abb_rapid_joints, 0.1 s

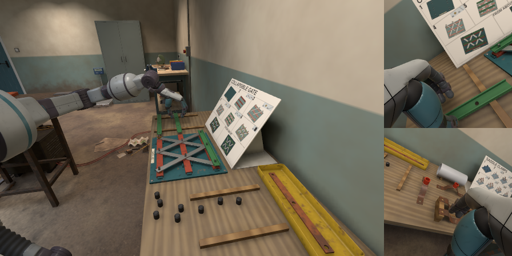R joints 139 58 -76 130 75 -93 71, 629 -171 173, 0 0 -100, 100 0 0, 119, tips 21 -14 152, 30 130 154, 6 130 155. L joints -25 73 76 107 73 -66 20, 570 735 49, 8 1 -100, -94 -32 -8, 36, tips 21 -29 153, 34 -86 155, 9 -86 154. Torso joints 270. Camera 826 -196 424, -16 89 -43, 99 17 -2
T_ROB_R: MoveAbsJ [138.7,57.8,-76.1,130.4,75.2,-92.7,70.7], vmax, fine, tool0;
T_ROB_R: g_MoveTo 119.0;
T_ROB_R: Set_thumb [21.3,-13.6,151.9];
T_ROB_R: Set_index [30.0,129.6,153.6];
T_ROB_R: Set_middle [5.7,130.3,154.5];
T_ROB_L: MoveAbsJ [-24.7,72.8,75.8,106.7,72.8,-65.7,20.1], vmax, fine, tool0;
T_ROB_L: g_MoveTo 36.5;
T_ROB_L: Set_thumb [21.2,-29.5,152.8];
T_ROB_L: Set_index [33.9,-86.3,155.0];
T_ROB_L: Set_middle [9.5,-86.4,154.5];
Set_torso [270.1];

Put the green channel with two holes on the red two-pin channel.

T_ROB_R: MoveAbsJ [138.7,57.8,-76.2,130.4,75.2,-92.7,70.7], vmax, fine, tool0;
T_ROB_L: MoveAbsJ [-24.9,72.1,74.9,106.6,72.4,-64.9,19.5], vmax, fine, tool0;
T_ROB_L: g_MoveTo 36.8;
T_ROB_L: Set_thumb [21.4,-29.3,152.8];
T_ROB_L: Set_index [33.9,-86.2,155.0];
T_ROB_L: Set_middle [9.5,-86.5,154.4];
